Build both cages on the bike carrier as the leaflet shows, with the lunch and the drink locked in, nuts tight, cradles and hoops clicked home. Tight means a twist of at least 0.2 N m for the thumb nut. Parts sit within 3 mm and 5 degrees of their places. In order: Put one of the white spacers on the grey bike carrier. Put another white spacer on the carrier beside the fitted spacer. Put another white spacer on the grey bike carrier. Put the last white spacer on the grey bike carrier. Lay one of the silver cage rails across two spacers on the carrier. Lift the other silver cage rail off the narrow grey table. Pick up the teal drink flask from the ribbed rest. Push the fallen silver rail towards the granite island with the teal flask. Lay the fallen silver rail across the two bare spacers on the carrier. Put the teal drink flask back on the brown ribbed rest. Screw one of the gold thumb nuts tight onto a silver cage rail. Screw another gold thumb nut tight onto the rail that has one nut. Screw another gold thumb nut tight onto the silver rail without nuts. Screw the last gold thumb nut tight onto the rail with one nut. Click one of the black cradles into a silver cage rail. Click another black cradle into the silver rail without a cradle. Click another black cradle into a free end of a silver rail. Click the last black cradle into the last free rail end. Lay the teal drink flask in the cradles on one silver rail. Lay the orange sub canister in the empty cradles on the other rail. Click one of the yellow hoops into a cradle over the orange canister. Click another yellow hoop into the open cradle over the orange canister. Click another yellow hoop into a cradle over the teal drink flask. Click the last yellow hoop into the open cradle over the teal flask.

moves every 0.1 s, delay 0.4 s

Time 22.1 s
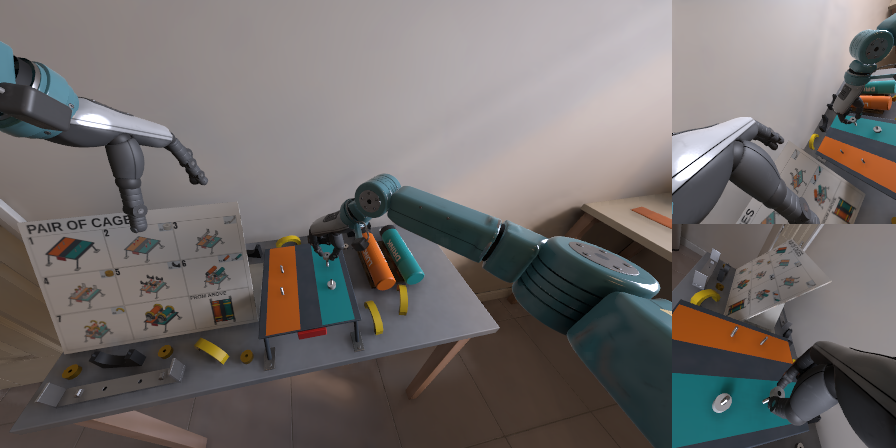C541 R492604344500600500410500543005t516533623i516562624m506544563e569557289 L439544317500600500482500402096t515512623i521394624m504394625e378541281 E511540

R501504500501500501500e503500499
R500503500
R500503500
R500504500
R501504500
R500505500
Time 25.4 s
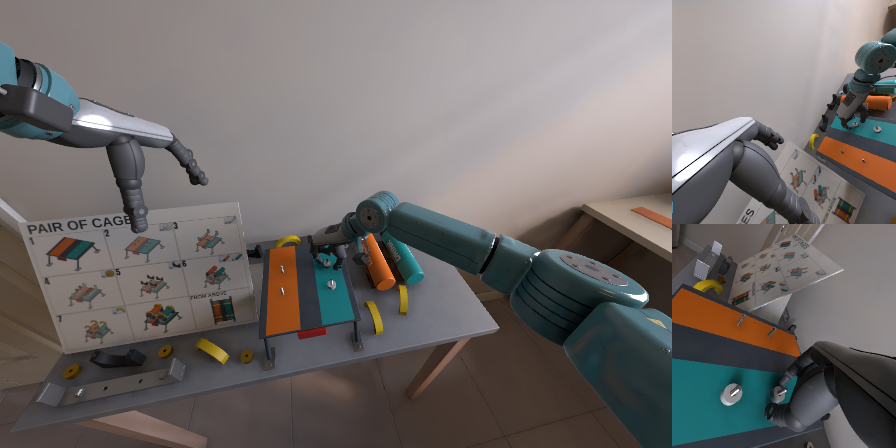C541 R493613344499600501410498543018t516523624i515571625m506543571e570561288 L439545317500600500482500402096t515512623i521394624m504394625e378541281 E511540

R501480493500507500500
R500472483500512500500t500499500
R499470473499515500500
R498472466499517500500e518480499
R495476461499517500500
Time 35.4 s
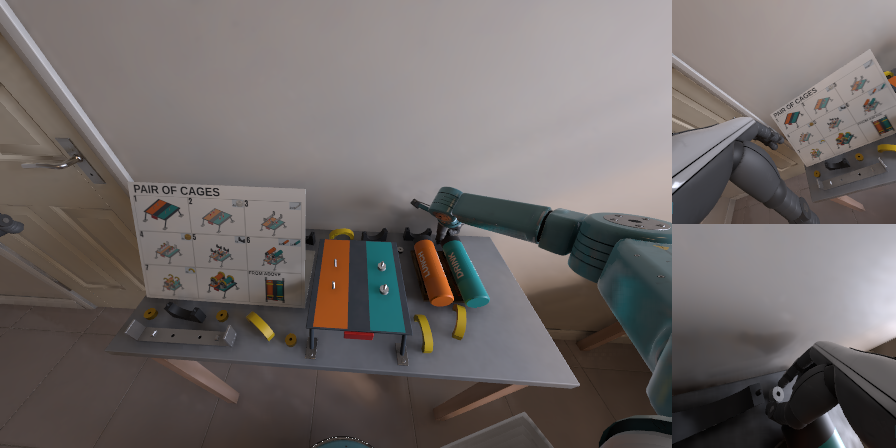C543 R586633377500600500583500555011t515528624i515565625m506543574e600560303 L406544282500600500527500404096t515512623i521394624m504394625e367540223 E485543

Ri501496499
Rt501507498i501493497m500500497
R500501500t501511497i501489496
Ri501490496m500500497
Rt501512497i501489497m500500497
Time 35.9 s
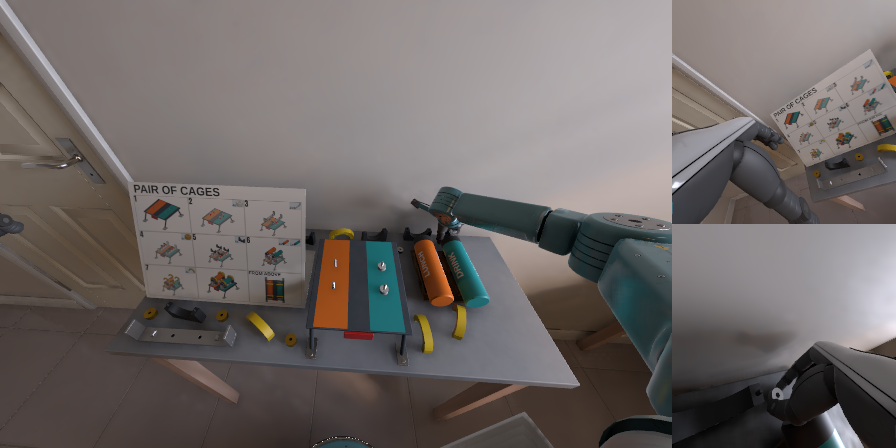C543 R586633377500600500583500555007t515530624i516560626m506543574e600560303 L406544282500600500527500404096t515512623i521394624m504394625e367540223 E485543

Ri502489497m500500497
Rt502512497m500500497
Rm500500497
R500498500
R498488500m500500497
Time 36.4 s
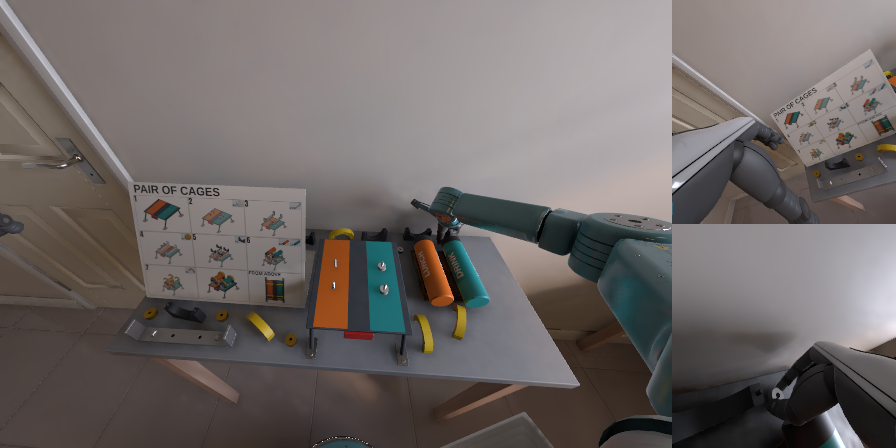C543 R586633377500600500583500555006t515531624i516559625m507544570e600560303 L406544282500600500527500404096t515512623i521394624m504394625e367540223 E485543

R496475499
R491462495500498500500m500500497
R484455492500495500500e510480497
R475456489500492500500
R468460486499490500500m500501498
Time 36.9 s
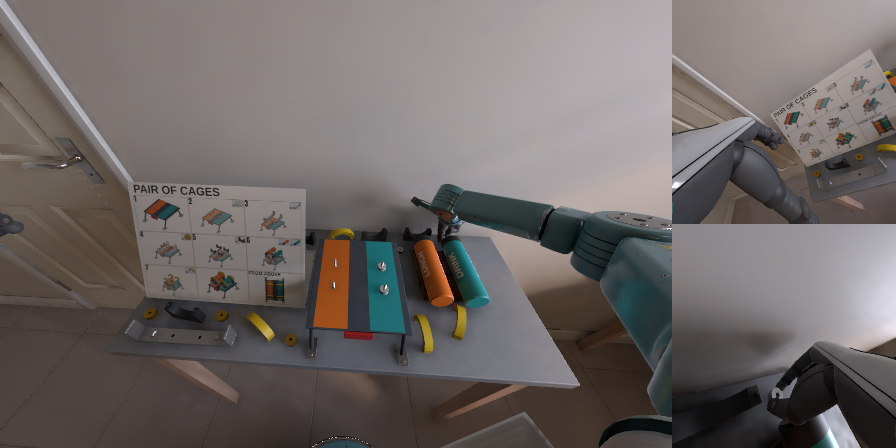C543 R585628376500600500583500555006t515531624i516559626m507544566e602559302 L406544282500600500527500404096t515512623i521394624m504394625e367540223 E485543

R463466483499487500500
R460471481499484500500
R460477481500483500500
R461482481500482500500
R463487482499482501500e498494503
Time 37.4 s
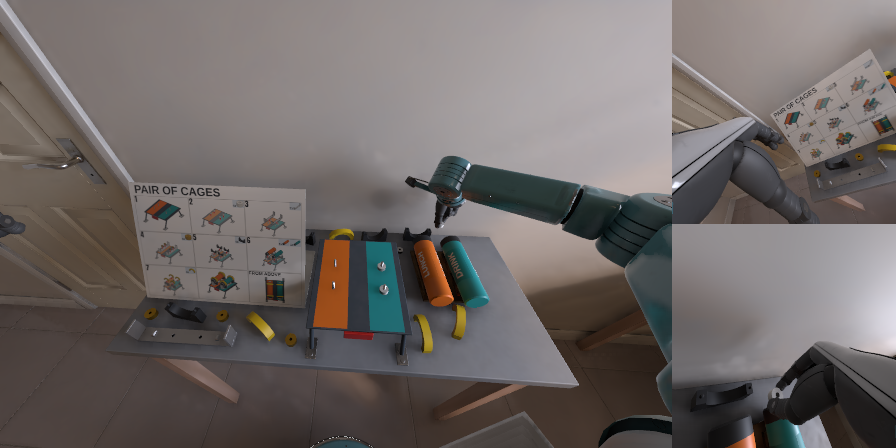C543 R571606370501600500573499568006t515531624i516559626m507545563e605551302 L406544282500600500527500404096t515512623i521394624m504394625e367540223 E485543

R465490483499482501500e497494504
R467492485500482500500e496496504
R469494485500481500500
R471496486499482500500
R472497486499482500500
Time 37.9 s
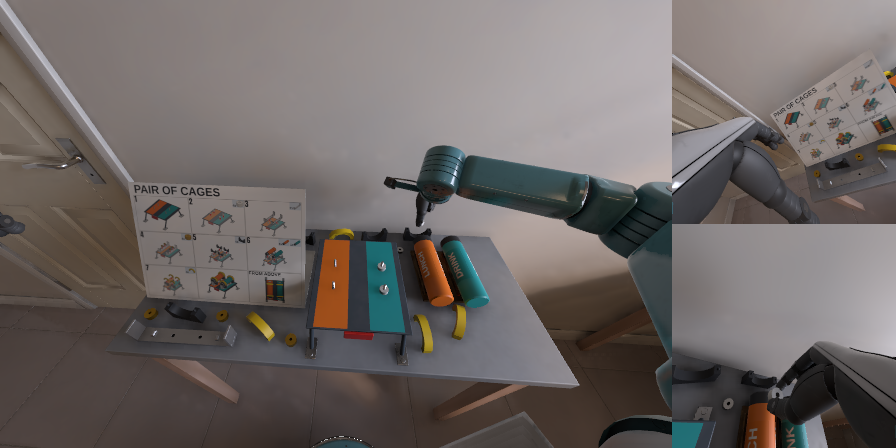C543 R551596360500600500547500588006t515531624i516559626m507545563e604548303 L406544282500600500527500404096t515512623i521394624m504394625e367540223 E485543

R472498487500482501500
R474498488500482501500
R475499488500481500500
R476500488500481500500
R476502489500482500500
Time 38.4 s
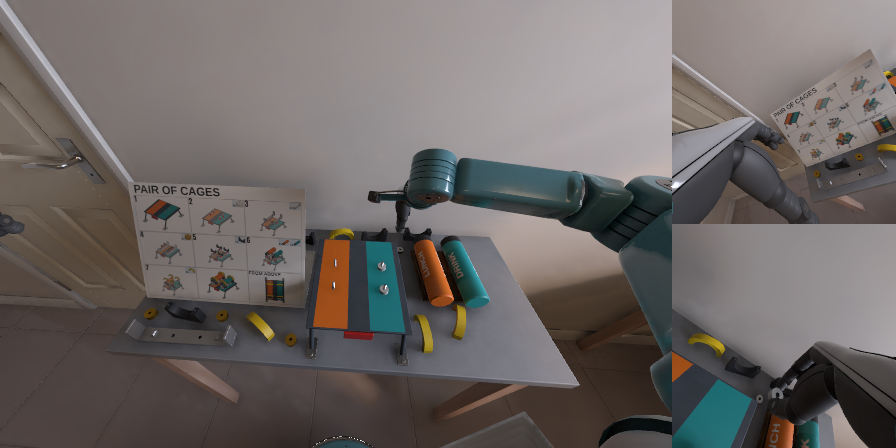C543 R535594352500600500515500599006t515531624i516559626m507545563e602548305 L406544282500600500527500404096t515512623i521394624m504394625e367540223 E485543

R477502490500482500500e494497504
R477502490500482500500e494498504
R478502490500482501500
R478504490499482501500
R478505491499482500500
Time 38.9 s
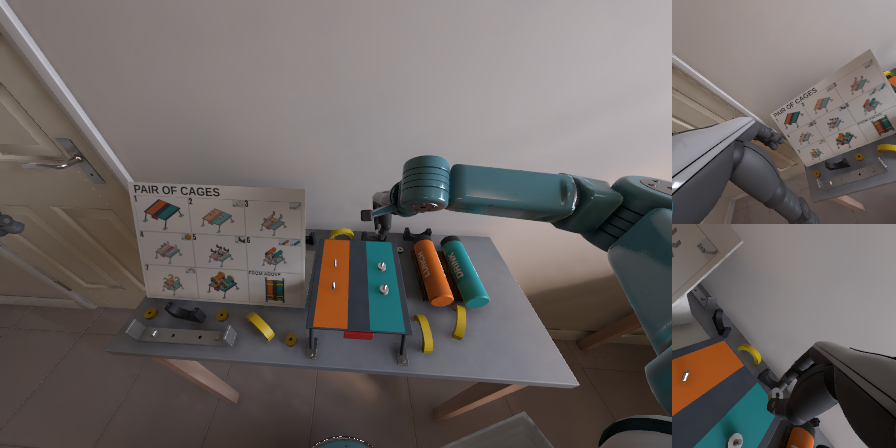C543 R522594346501600501481499598006t515531624i516559626m507545563e599548307 L406544282500600500527500404096t515512623i521394624m504394625e367540223 E485543

R477506491500482500500
R476507491500481500500
R476509492500481500500
R476511493500483501500
R478513493500486501500t503511496
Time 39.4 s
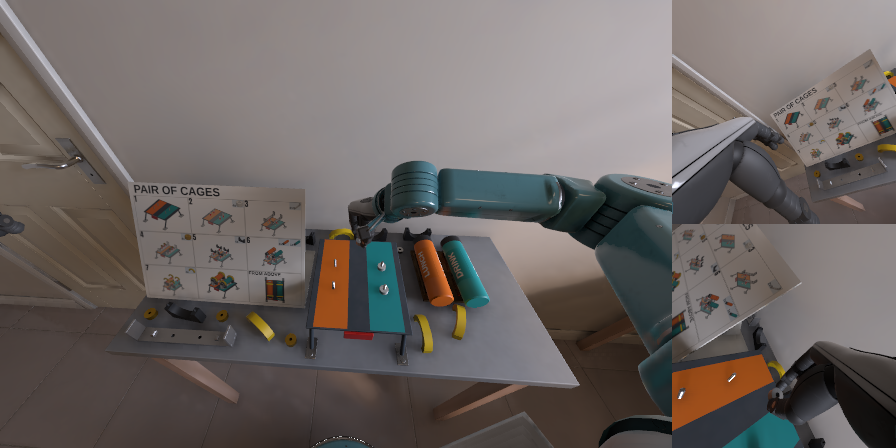C543 R510597340500600500449500586006t515531624i516559626m507545563e595549309 L406544282500600500527500404096t515512623i521394624m504394625e367540223 E485543

R482513495500489500500e489503505
R489508497500494500500
hold
R500501500
hold
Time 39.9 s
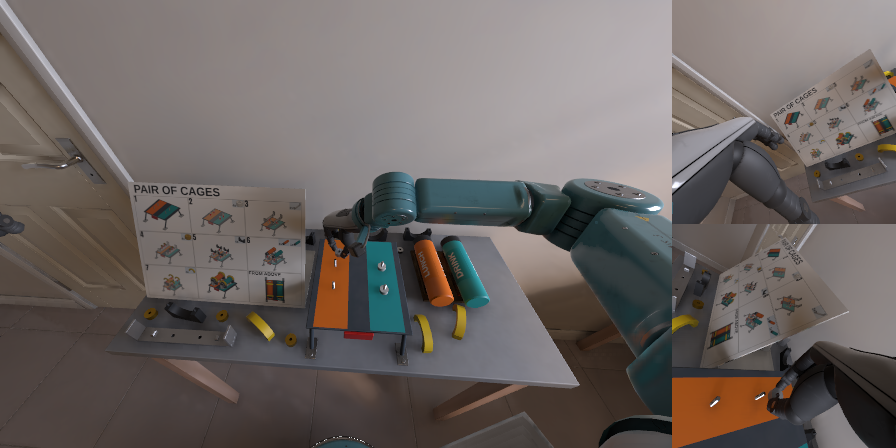C543 R498603336500600500426500568006t517531624i516560626m507545563e589552312 L406544282500600500527500404096t515512623i521394624m504394625e367540223 E485543

hold
hold
R501501499501500500500
R501502499502500501500
R501503499502500501500
R501504500t500511497
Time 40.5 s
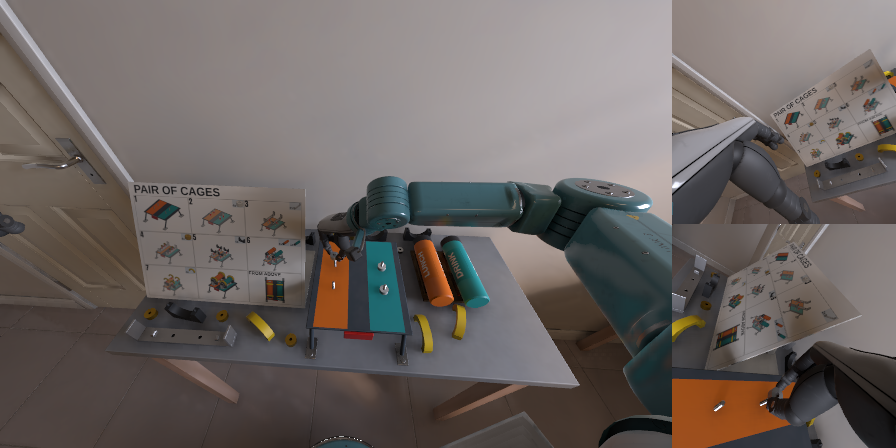C543 R497603336500600500425500567006t517531624i516560626m507545563e588552312 L406544282500600500527500404096t515512623i521394624m504394625e367540223 E485543

R501504500
R501504500
R500504500
R500505500
R500505500
